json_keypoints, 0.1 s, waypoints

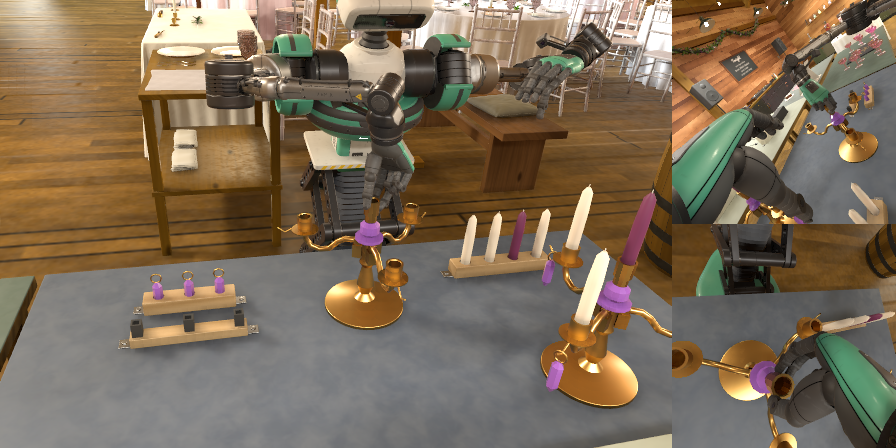R 495 -113 244, 28 -30 -91, -65 65 -41, 28, tips 15 25 124, 24 68 125, 6 69 124, -10 41 58, -22 41 52. L 381 263 393, 25 -44 -86, -43 75 -50, 96, tips 15 12 123, 21 -106 124, 4 -106 125, -13 -107 122, -28 -104 102. Base. Camera 1387 -409 716, -85 21 -49, 22 97 4
{"right": {"points": [461.2, -77.7, 354.0, 510.2, -128.7, 254.1, 479.2, -97.7, 234.6], "thumb": [15.3, 25.1, 123.9], "index": [23.8, 67.5, 125.0], "middle": [6.2, 68.7, 124.3], "ring": [-9.8, 41.2, 57.8], "little": [-21.6, 41.0, 52.4]}, "left": {"points": [351.5, 315.0, 497.0, 356.0, 305.9, 364.1, 406.3, 219.2, 422.3], "thumb": [15.1, 12.0, 123.1], "index": [21.1, -105.7, 124.2], "middle": [4.0, -106.2, 125.3], "ring": [-12.5, -106.9, 121.5], "little": [-28.1, -104.4, 102.2]}, "base": [0.0, 0.0, 0.000]}

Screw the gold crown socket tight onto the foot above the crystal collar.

{"right": {"points": [483.9, -64.4, 350.4, 500.0, -126.6, 247.7, 492.3, -97.2, 234.1], "thumb": [16.3, 44.2, 118.9], "index": [22.5, 61.0, 123.0], "middle": [5.9, 61.7, 122.2], "ring": [-9.8, 41.7, 56.7], "little": [-21.6, 41.9, 50.5]}, "left": {"points": [352.3, 315.0, 496.4, 356.3, 306.3, 363.4, 407.4, 219.7, 421.2]}, "base": [0.1, 0.1, 0.000]}
